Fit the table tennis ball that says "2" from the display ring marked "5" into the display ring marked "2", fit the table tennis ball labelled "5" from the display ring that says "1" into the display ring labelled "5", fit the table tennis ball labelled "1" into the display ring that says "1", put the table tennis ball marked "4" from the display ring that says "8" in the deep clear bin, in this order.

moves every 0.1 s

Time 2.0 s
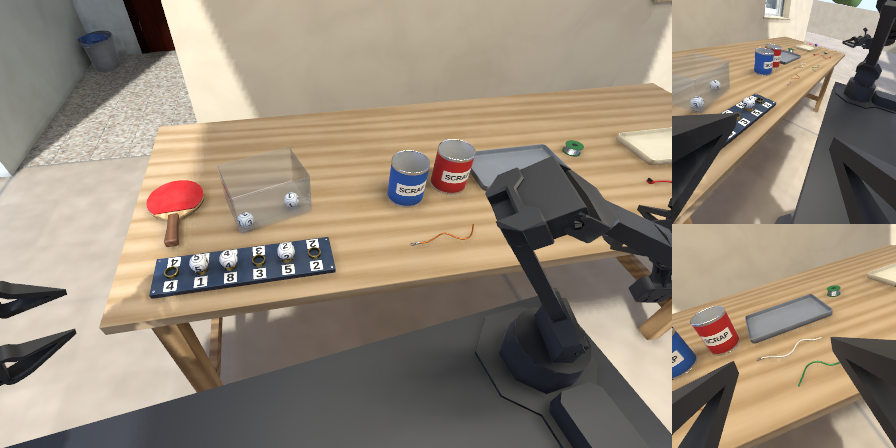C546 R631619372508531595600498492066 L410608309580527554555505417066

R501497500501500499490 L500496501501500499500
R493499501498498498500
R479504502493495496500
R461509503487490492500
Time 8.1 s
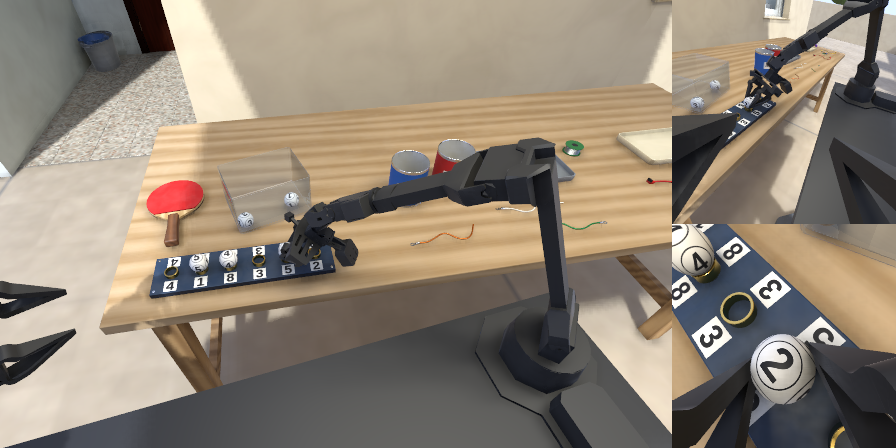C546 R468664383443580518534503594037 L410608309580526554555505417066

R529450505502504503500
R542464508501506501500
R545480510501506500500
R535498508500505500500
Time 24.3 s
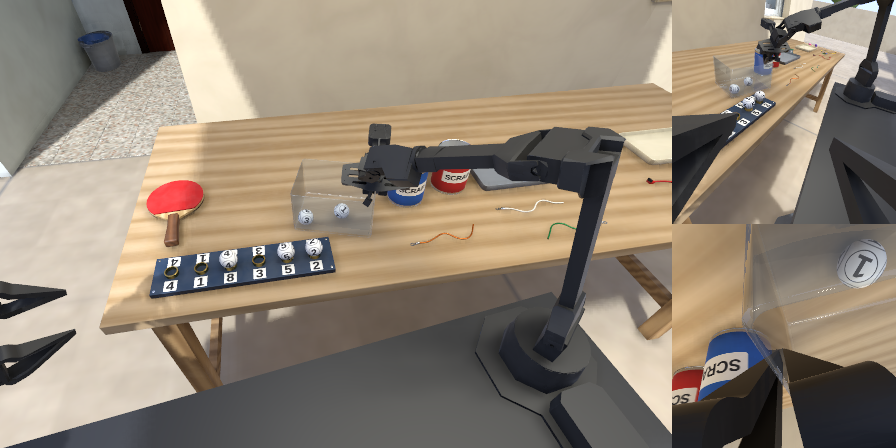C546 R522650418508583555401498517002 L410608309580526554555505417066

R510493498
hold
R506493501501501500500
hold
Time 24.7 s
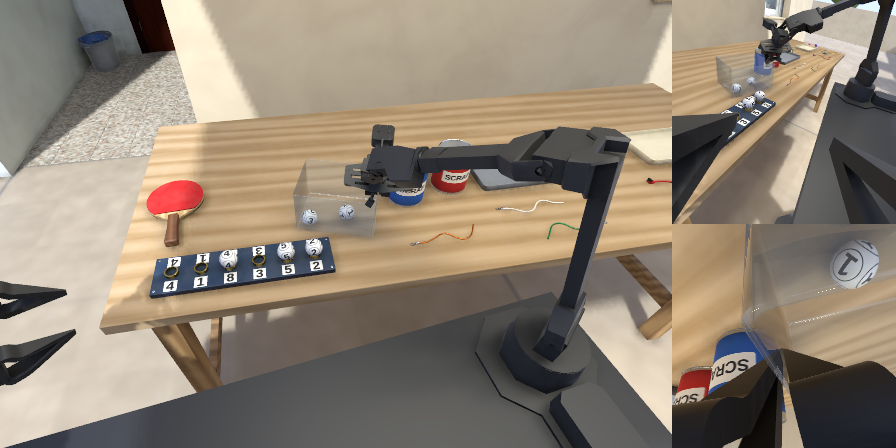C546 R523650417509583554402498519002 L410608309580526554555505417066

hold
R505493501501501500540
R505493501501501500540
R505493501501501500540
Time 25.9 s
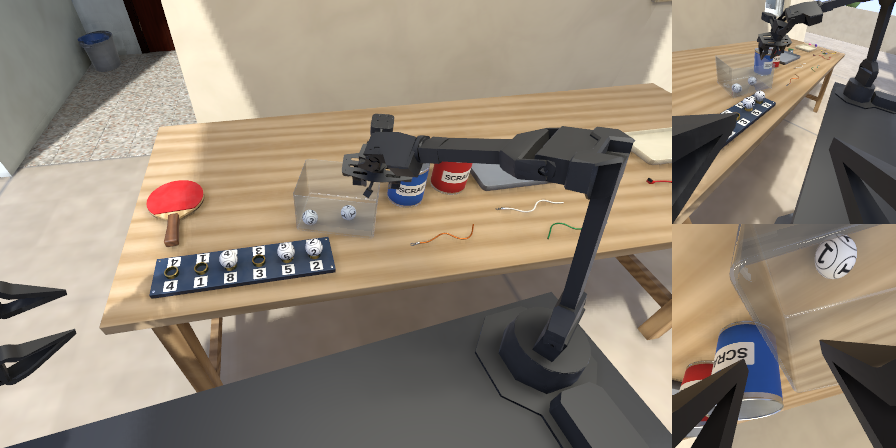C546 R521642417509586550402497521052 L410608309580526554555505417066

R480471508487513509500
R480480508484515508500
R480483508484516508500
R479485508484516507500
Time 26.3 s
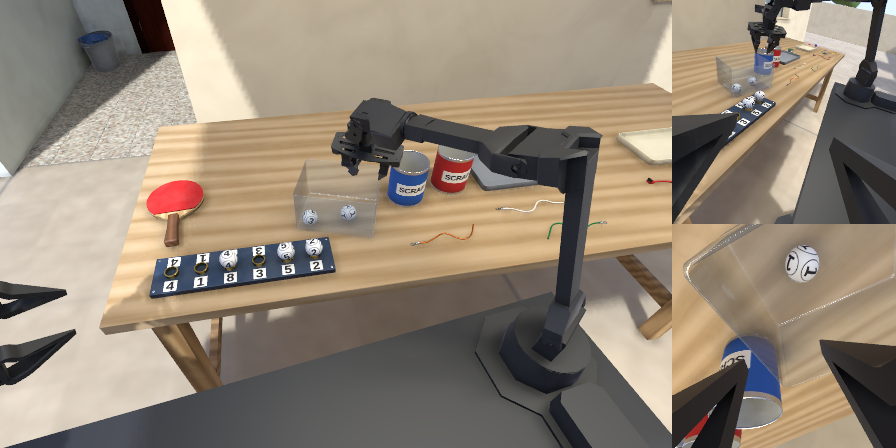C546 R515638419509594533407496538052 L410608309580526554555505417066

R479487508485516507500
R478488507485516506500
R479489507485516505500
R480490506485516504500
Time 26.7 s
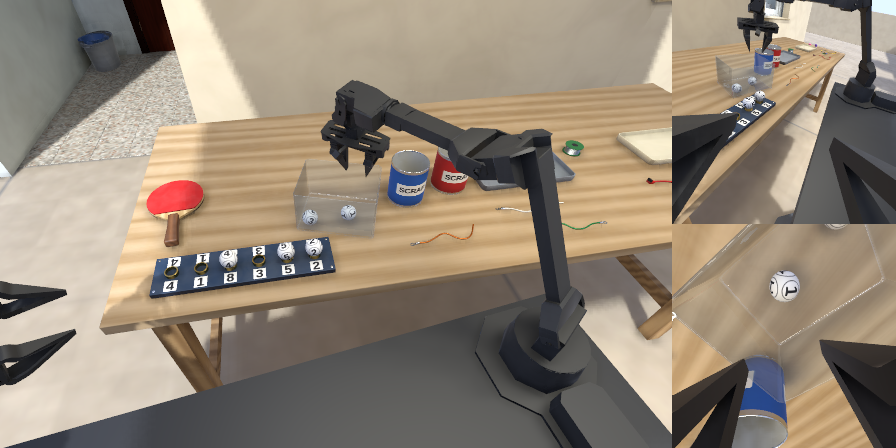C546 R508636421509599514416500554052 L410608309580526554555505417066

R482492505485515503500
R485497505488512502500
R489502504492509502500
R493504503
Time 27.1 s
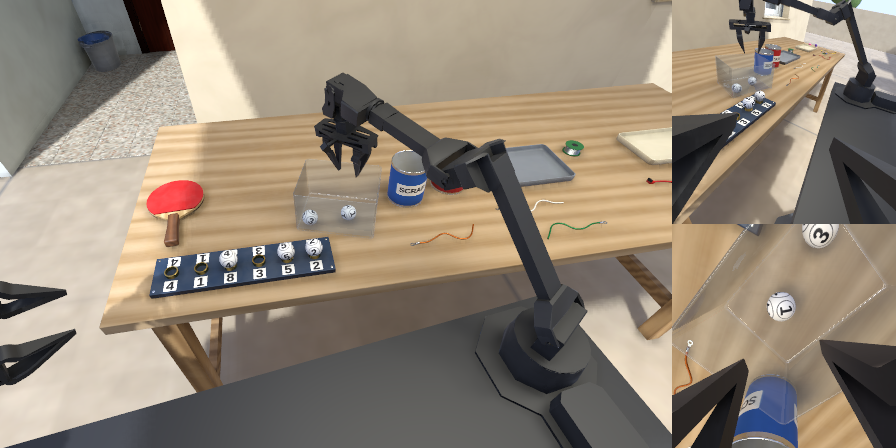C546 R504638422509600499423508564052 L410608309580526554555505417066

hold
hold
hold
hold
R498497501502500502506
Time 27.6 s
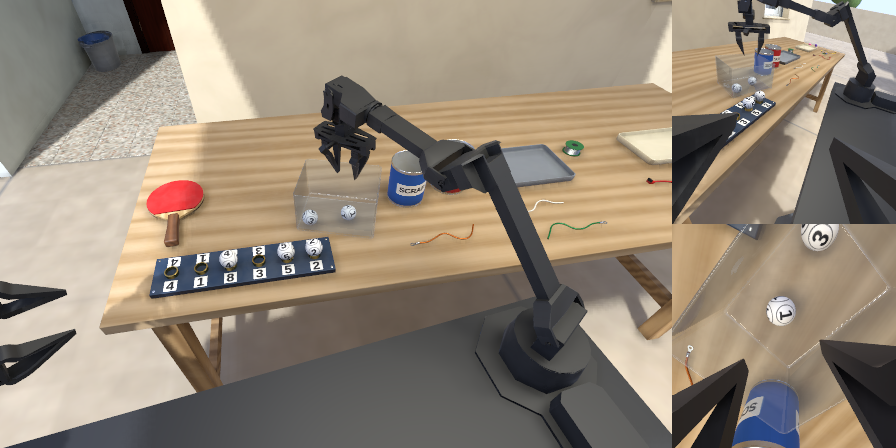C546 R503639422509600497424508564052 L410608309580526554555505417066

R498503498502500503500
R499518497
R501528496502501502500
R500534497502501501500
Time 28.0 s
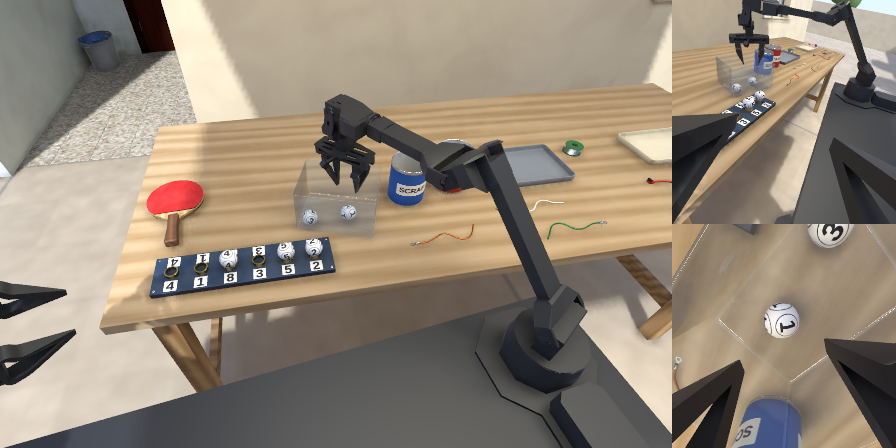C546 R504651421509599496424510565058 L410608309580526554555505417066

R500539497501501500500
R499533498
R499528498
R499517498
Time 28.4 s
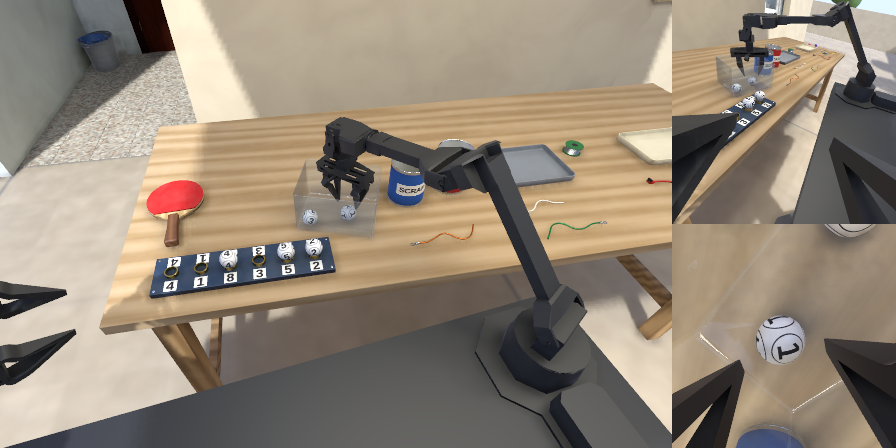C546 R504662420510599495425510565058 L410608309580526554555505417066

hold
hold
hold
R498504501
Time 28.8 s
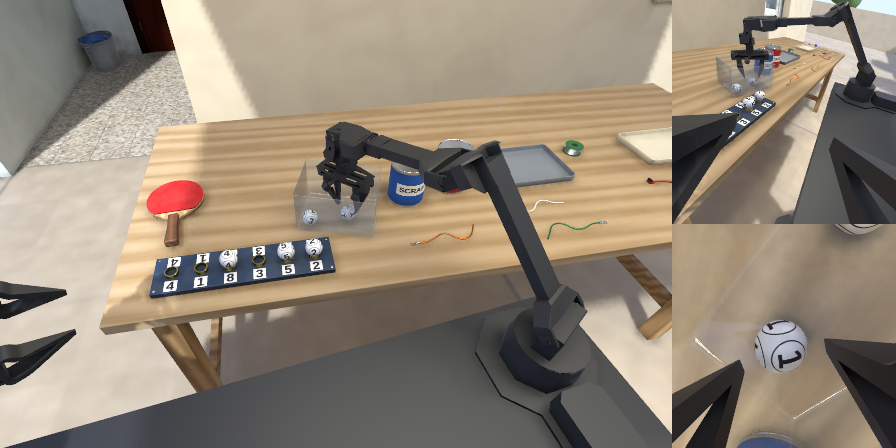C546 R504664420510599496425510565058 L410608309580526554555505417066

R498511501
R498516501
R498515501
hold
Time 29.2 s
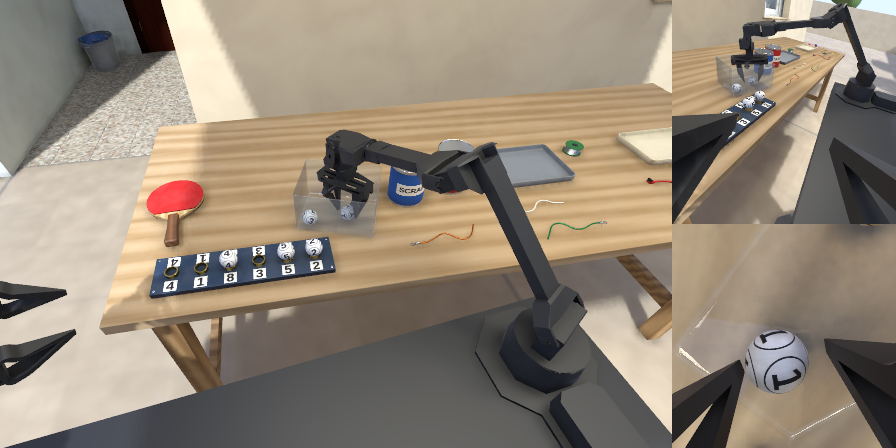C546 R504670420510599496425510565058 L410608309580526554555505417066

hold
R498498501
hold
R498497501501500500497
hold
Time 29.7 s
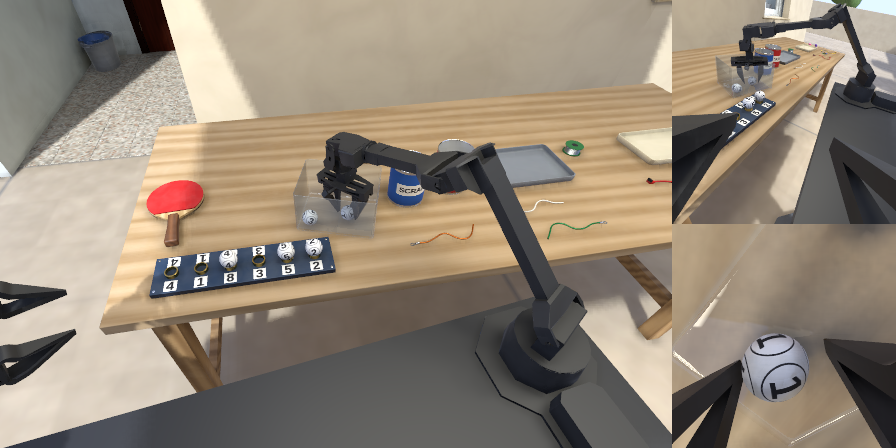C546 R504671420510599496425510565054 L410608309580526554555505417066

R498496501501500500497
hold
R498494501501500501497
hold
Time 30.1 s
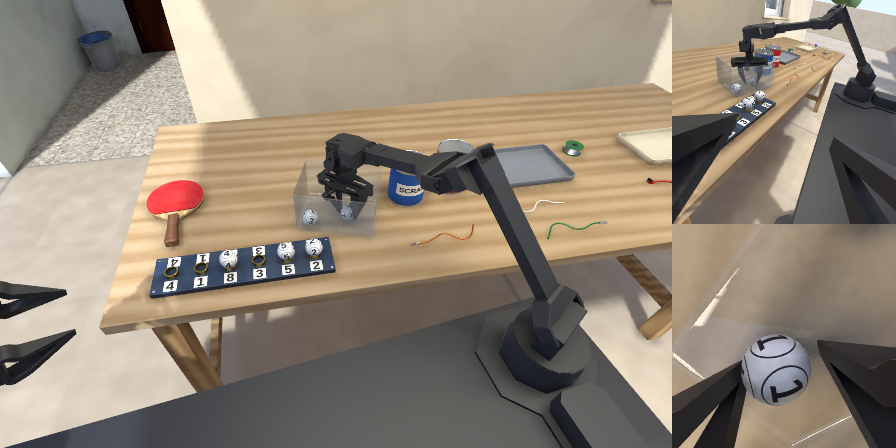C546 R504671420510599495425511565048 L410608309580526554555505417066

R497494501502500501497
hold
R497494501502500501497
hold
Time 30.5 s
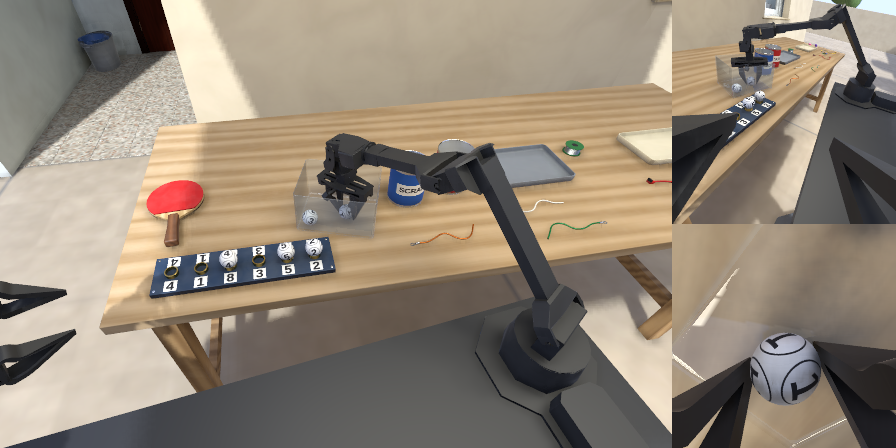C546 R504671420510599495425511565042 L410608309580526554555505417066

R497493501501500501497
hold
R498493501501500501497
hold
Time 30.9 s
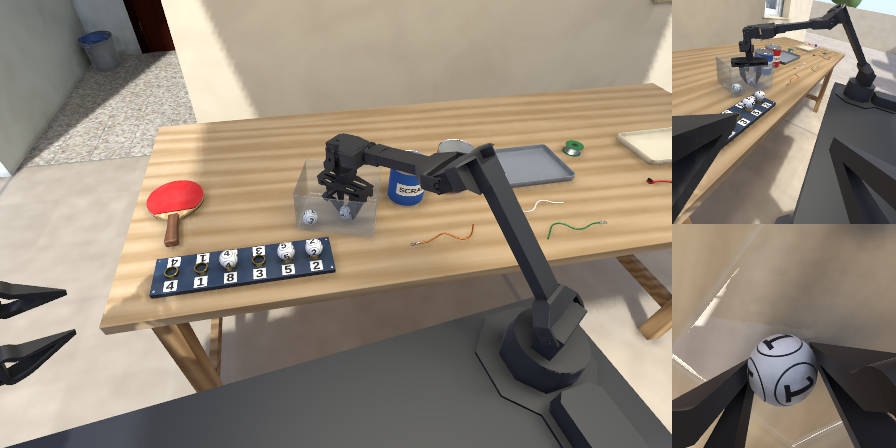C546 R504671420511599495425511565038 L410608309580526554555505417066

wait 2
R495474503502499503500
R493455504503499504500
R492440505
R492429505505499505500
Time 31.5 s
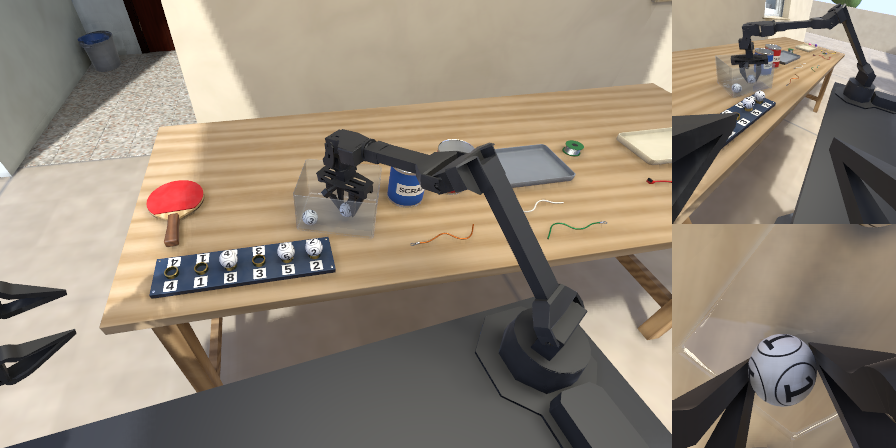C546 R504667419511599494425512565037 L410608309580526554555505417066

R494424504
R494422502504499505500
R488419497504501506500
R480419490505504509500
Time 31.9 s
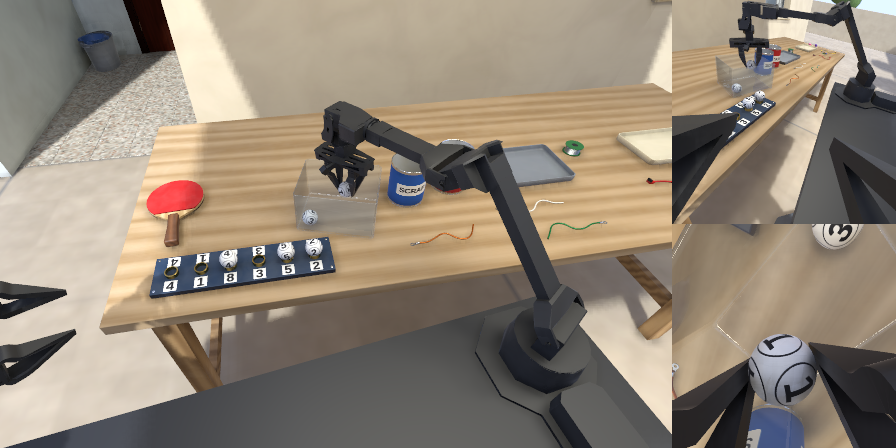C546 R503650420509599495425510565037 L410608309580526554555505417066

R465431480506508512500
R452447471506511516500
R442464465506513519500
R437474463506514521500
